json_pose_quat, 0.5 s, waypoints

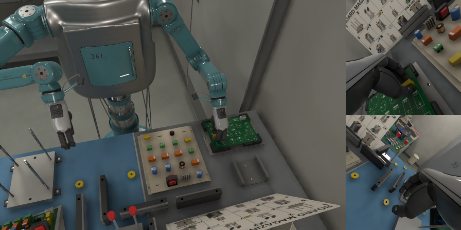R 445 -157 198, 0 0 -100, 100 0 0, 34, tips 15 23 124, 21 71 125, 4 71 125. L 431 377 30, 0 0 -100, -100 -5 0, 14, tips 15 -33 125, 24 -61 126, 7 -62 126. Base. Camera 1000 47 892, -63 16 -76, 23 97 1
{"right": {"position": [0.445, -0.157, 0.198], "rotation": [0.001, -0.705, -0.709, -0.001], "gripper": 0.034, "thumb": [0.015, 0.023, 0.124], "index": [0.021, 0.071, 0.125], "middle": [0.004, 0.071, 0.125]}, "left": {"position": [0.431, 0.377, 0.030], "rotation": [0.001, -0.726, 0.687, -0.001], "gripper": 0.014, "thumb": [0.015, -0.033, 0.125], "index": [0.024, -0.061, 0.126], "middle": [0.007, -0.062, 0.126]}, "base": [0.000, 0.000, 0.000]}

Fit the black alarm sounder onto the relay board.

{"right": {"thumb": [0.016, 0.022, 0.125], "middle": [0.004, 0.071, 0.126]}, "left": {"position": [0.424, 0.358, 0.054], "rotation": [0.001, -0.723, 0.691, -0.001], "gripper": 0.030, "thumb": [0.015, -0.024, 0.124], "index": [0.024, -0.070, 0.125], "middle": [0.007, -0.070, 0.126]}}
